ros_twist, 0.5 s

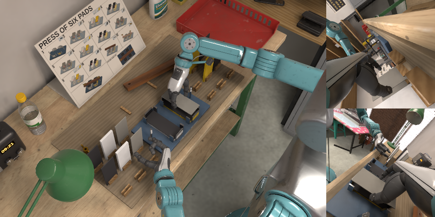R 553 -57 987, -17 2 -98, 1 100 2, 34, tips 16 12 125, 16 79 126, 6 44 67. L 531 176 983, 99 -1 -17, 0 100 0, 39, tips 16 -9 124, 15 -83 125, 6 -44 74. Base. Camera 114 597 2107, 35 -43 -83, -79 -62 0

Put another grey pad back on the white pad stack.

right_twist: {linear: {x: -0.001, y: 0.002, z: -0.003}, angular: {x: 0.00, y: 0.00, z: 0.00}}
right_gripper: {position: 0.019}
right_thumb: {thumb_x: 0.000, thumb_y: 0.000, thumb_z: 0.000}
right_index: {index_x: 0.000, index_y: 0.000, index_z: 0.000}
right_middle: {middle_x: 0.000, middle_y: 0.000, middle_z: 0.000}
left_twist: {linear: {x: 0.000, y: 0.000, z: 0.000}, angular: {x: 0.00, y: 0.00, z: 0.00}}
left_gripper: {position: 0.039}
left_thumb: {thumb_x: 0.000, thumb_y: 0.000, thumb_z: 0.000}
left_index: {index_x: 0.000, index_y: 0.000, index_z: 0.000}
left_middle: {middle_x: 0.000, middle_y: 0.000, middle_z: 0.000}
cmd_vel: {linear: {x: 0.000, y: 0.000}, angular: {z: 0.000}}
